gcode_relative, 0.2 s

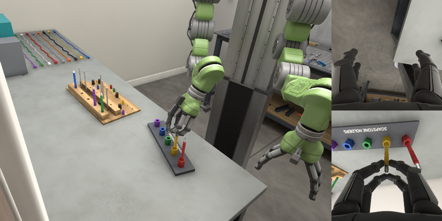R 477 -7 137, 37 -21 -90, 49 87 0, 5, tips 18 -11 147, 18 11 147, -18 6 145, -18 -5 146. L 452 377 176, 0 0 -100, 0 -100 0, 126, tips 18 74 147, 18 -74 147, -18 -74 147, -18 74 147. Base. Camera 1054 394 670, -67 -51 -54, -65 76 8

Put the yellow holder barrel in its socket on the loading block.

T1 G91 G1 X0.0 Y0.0 Z0.0 A0.0 B0.0 C0.0 S0.0
T1 M100 (thumb) 0.0 -2.7 1.0
T1 M100 (index) 0.0 5.8 3.2
T1 M100 (middle) 0.0 3.9 1.5
T1 M100 (ring) 0.0 -4.5 2.5
